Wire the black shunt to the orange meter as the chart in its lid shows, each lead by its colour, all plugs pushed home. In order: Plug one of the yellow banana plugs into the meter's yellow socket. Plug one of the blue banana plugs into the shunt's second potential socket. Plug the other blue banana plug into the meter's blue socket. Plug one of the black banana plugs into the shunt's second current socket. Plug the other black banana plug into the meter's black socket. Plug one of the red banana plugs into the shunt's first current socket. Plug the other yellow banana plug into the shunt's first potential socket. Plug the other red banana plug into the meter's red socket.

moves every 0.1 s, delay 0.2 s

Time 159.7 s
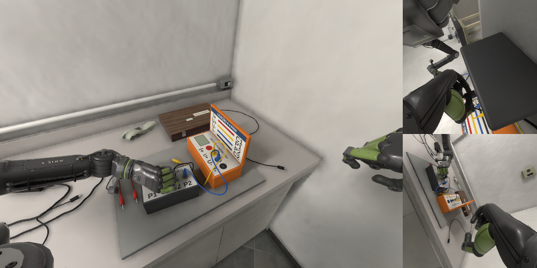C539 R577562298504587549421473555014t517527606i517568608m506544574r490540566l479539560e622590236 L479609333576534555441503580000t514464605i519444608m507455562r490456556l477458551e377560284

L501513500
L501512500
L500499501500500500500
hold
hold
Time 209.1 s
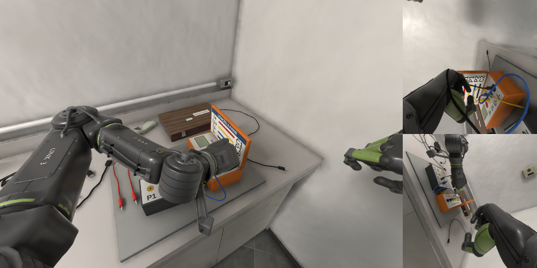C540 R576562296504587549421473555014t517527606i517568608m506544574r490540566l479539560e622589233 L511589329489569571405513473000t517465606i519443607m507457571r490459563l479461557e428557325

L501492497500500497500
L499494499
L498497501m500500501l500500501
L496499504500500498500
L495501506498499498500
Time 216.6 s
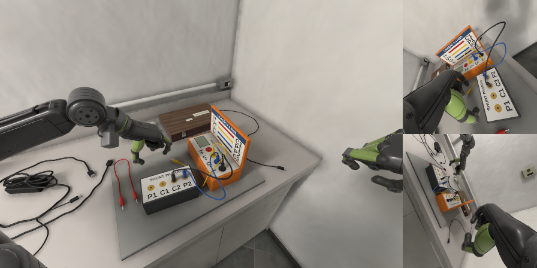C539 R577562297504587549421473555014t517527606i517568608m506544574r490540566l479539560e621590235 L462591333499600498416498446037t515489617i515418616m506456574r490460565l478461559e377555284

L473515495493501496500t501491497i501509498e492500477
L473516494493501496500t500493498i501506498m500500499r500500499l501500499e494499481
L473517494493500496500t501489496i502511496m500500497r500500497l501500497e495498482
L474519495493500495500t501494499i501505500m500500501r500500501l500500501
L475522495492501495500t500501501i500503502m500500501l500500501
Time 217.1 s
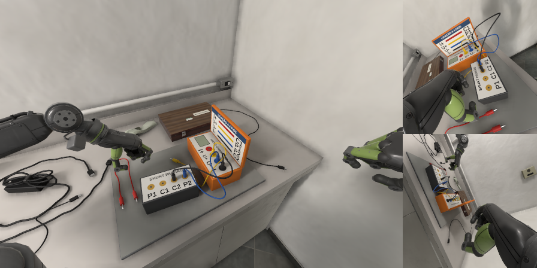C539 R577562297504587549421473555014t517527606i517568608m506544574r490540566l479539560e622589236 L447599331508598484414498448020t517478607i517429608m506456574r490460566l479461559e373553271

L472532493490502494500t500502502m500500502r500500502
L470540492489502493500t500500501
L477540493492501495500t500497499i500505498m500500499r500500499
L487534495496501497500t501490496i502511495m500500497r500500497l500500498
L495522497498500499500t500499500i500499500m500500501r499500500l500500501
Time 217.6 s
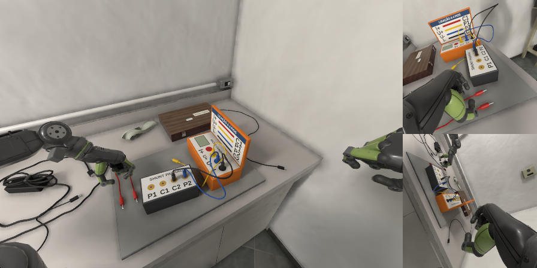C539 R577562297504587549421473555014t517527606i517568608m506544574r490540566l479539560e622589236 L432614327519593467414500450013t517474607i517434608m506457574r490460566l479461559e372553267

L499512497m500500502r500500501l500500501
L501504498m500500502
hold
hold
hold
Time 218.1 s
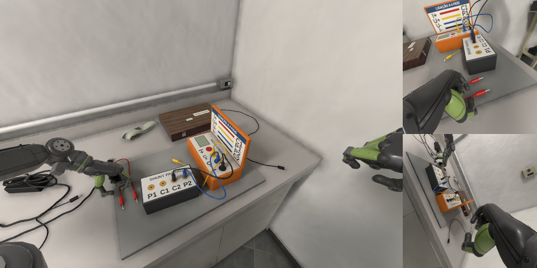C539 R577562297504587549421473555014t517527606i517568608m506544574r490540566l479539560e622589235 L428626326521591463413500450009t517471606i518435607m506457574r490460566l478461560e372554269

L501499499
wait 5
L502498499
hold
hold
hold
L501500497
L502501495500501500500
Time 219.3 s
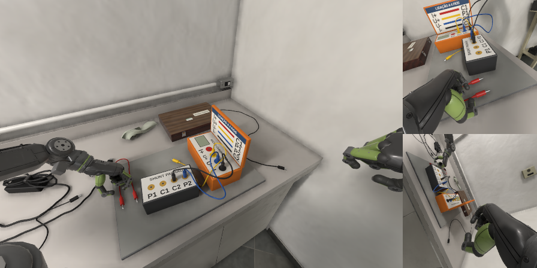C539 R577562297504587549421473555014t517527606i517568608m506544574r490540566l479539560e622589236 L429626326521591463413500450011t517472606i518434608m506457574r490460566l478461560e372554270

L502501494
L502501495
L502501495
L502501494
L502502494
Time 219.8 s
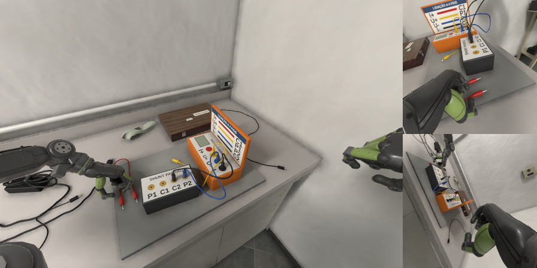C539 R577562297504587549421473555014t517527606i517568608m506544574r490540566l479539560e622589236 L429627324521591463413500451011t517472606i518434608m506457574r490460566l478461560e372554269

L502502494500501500500
L503501494
L503501494
L502501495
L502502495
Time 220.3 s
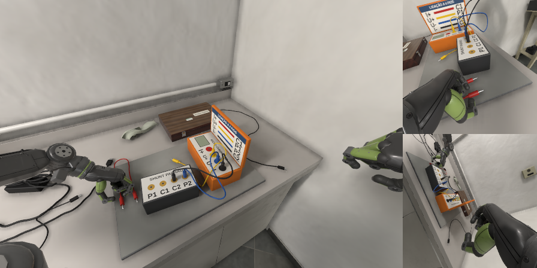C539 R577562297504587549421473555014t517527606i517568608m506544574r490540566l479539560e622589236 L431628321520591463413500451011t517472606i518434608m506457574r490460566l478461560e372553268

L502503496
L502503498
L503503500501501500500
L503503500
L502503500500500500500
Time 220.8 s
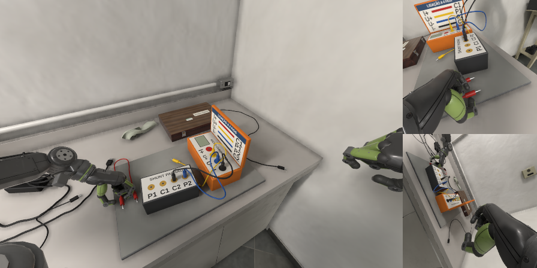C539 R577562297504587549421473555014t517527606i517568608m506544574r490540566l479539560e622589236 L432630320520591463413500452011t517472606i518434608m506457574r490460566l478461560e372553268

L502504500
L502504499
L500498499
L500497499
hold
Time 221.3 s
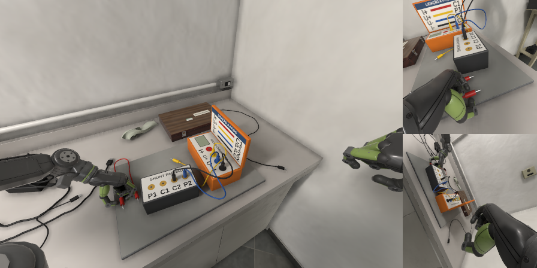C539 R577562298504587549421473555014t517527606i517568608m506544574r490540566l479539560e622589236 L432632320521591463412500452010t517471606i518435607m506457574r490460566l478461560e372554270

hold
L501499499
hold
hold
hold
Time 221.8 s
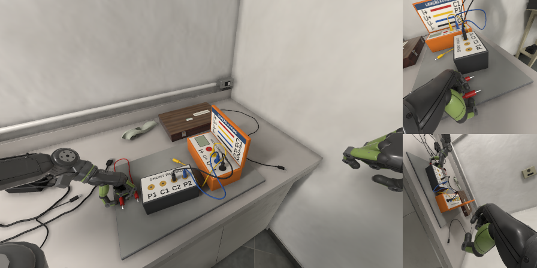C539 R577562297504587549421473555014t517527606i517568608m506544574r490540566l479539560e622589236 L432631320520591463412500452011t517471606i518434608m506457574r490460566l478461560e372554269

Lt500496500i500504500
Lt500495500i500505500
hold
Li500505500
Lt500499500i500505500
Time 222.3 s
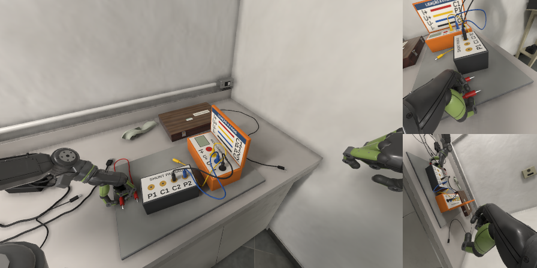C539 R577562297504587549421473555014t517527606i517568608m506544574r490540566l479539560e622589236 L432631320520591463412500452005t517468606i518438608m506457574r490460566l478461560e372554269

Lt500499500i500505500
Li500501500
Lt501499498i501502498m500500499r500500499l501500499
Lt501495496i501506496m500500497r500500497l501500497
Lt501492495i502508495
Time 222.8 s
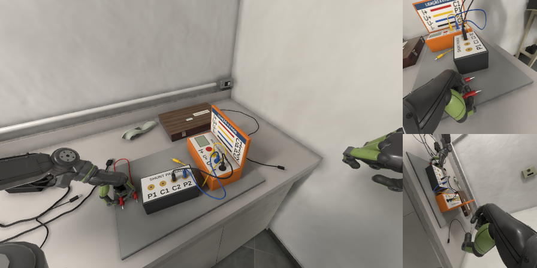C539 R577562297504587549421473555014t517527606i517568608m506544574r490540566l479539560e622589236 L432631320520591463412500452002t517467607i518442608m506457574r490460566l478461560e372554269

Lt501493497m500500497r500500497l501500497
Lt501492497i502508496m500500497r500500497l501500497
Li501509496m500500497r500500497
Lm500500497r500500497l500500498
Lt501491496m500500497r500500497l500500498
